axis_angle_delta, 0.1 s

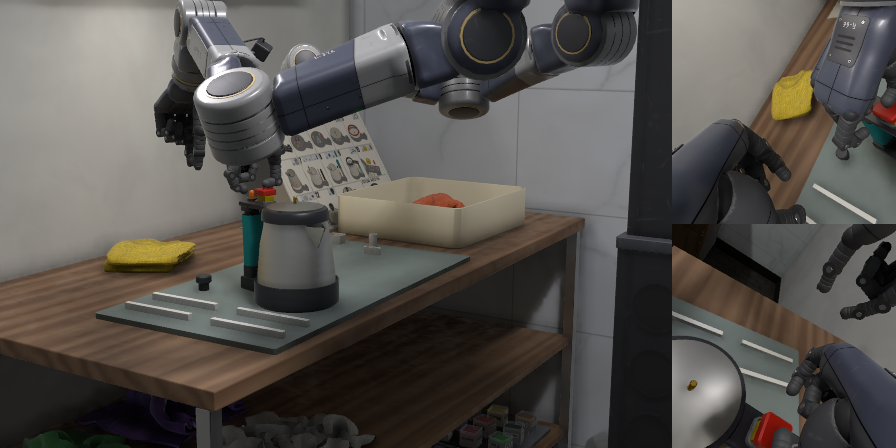R 564 29 182, 1 0 -100, 28 96 0, 19, tips 15 24 104, 17 72 108, 6 43 74, -10 41 66, -21 39 60. L 588 153 253, 0 1 -100, -84 54 1, 13, tips 15 -27 125, 15 -67 126, 6 -43 74, -10 -41 65, -22 -39 60. Base. Camera -445 1311 456, 54 -82 -20, -83 -55 -1

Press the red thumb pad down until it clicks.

right position: 0.0 0.1 -1.1; rotation: 0.04 0.93 0.37 0.6; gripper: 2.1; thumb: 0.3 -0.3 0.3; index: -0.1 0.0 0.0; middle: 0.0 0.0 -0.1; ring: 0.0 0.0 0.0; little: 0.0 0.0 0.0
left position: 0.2 0.0 -0.1; rotation: -0.04 0.99 -0.10 0.2; gripper: 1.4; thumb: 0.1 0.0 -0.1; index: 0.0 0.0 0.0; middle: 0.0 0.0 0.0; ring: 0.0 0.0 0.0; little: 0.0 0.0 0.0
base: 0.0 0.0 0.0
